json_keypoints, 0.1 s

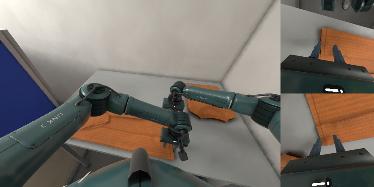R 498 -183 45, 0 0 -100, 21 98 0, 40. L 315 -144 42, 0 0 -100, 20 98 1, 38. Base. Head 0 42. Camera 113 0 571, 74 0 -67, 0 -100 0
{"right": {"points": [497.7, -183.4, 164.9, 491.9, -212.5, 44.9, 504.3, -154.1, 45.0]}, "left": {"points": [315.1, -145.0, 162.5, 321.3, -115.8, 42.6, 309.7, -173.0, 42.3]}, "base": [0.0, 0.0, 0.000], "head": [-0.001, 0.735]}

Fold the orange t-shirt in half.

{"right": {"points": [497.7, -181.4, 155.9, 491.9, -210.5, 35.9, 504.3, -152.1, 36.0]}, "left": {"points": [316.1, -142.9, 154.5, 322.3, -113.8, 34.6, 310.7, -171.0, 34.3]}, "base": [0.1, 0.2, 0.000]}
